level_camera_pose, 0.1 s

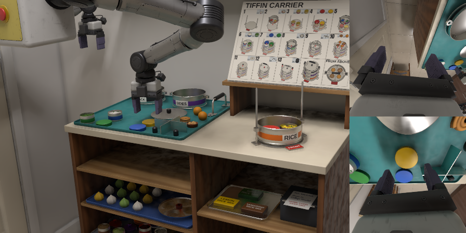R -121 467 1619, 1 100 0, 94 -1 -35, 72. L -371 293 2042, 0 100 0, 80 0 -60, 94. Base. Camera 532, -2 29 96, 100 5 0
R470617655501600500594499465072 L407573761500600500580500440094 B500500500

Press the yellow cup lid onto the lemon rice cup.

R470619655500600500594500465072
